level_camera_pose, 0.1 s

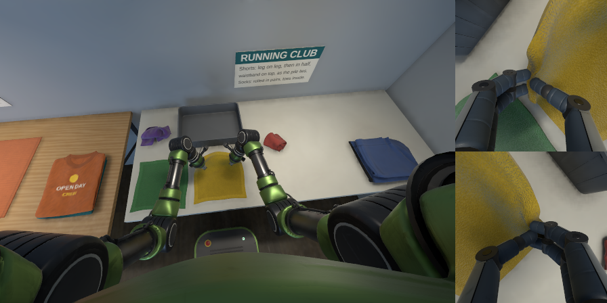R 42 869 436, -3 95 31, 59 -23 78, 0, tips 0 0 139, 12 7 144, -12 2 142. L -153 869 408, -3 95 31, 74 23 -63, 0, tips 0 7 142, 12 -9 145, -12 -9 144. Base. Camera 1739, 0 88 48, 100 0 0
R510717359497595531559477578000t500500500i500500500m500500500 L462717352497595531574523437000t500500500i500500500m500500500 B500500500

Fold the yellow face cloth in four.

R510717359497595532559476577000t500517489i500481490m500486493 L462717352497595532574523437000t500478487i500520489m500519490
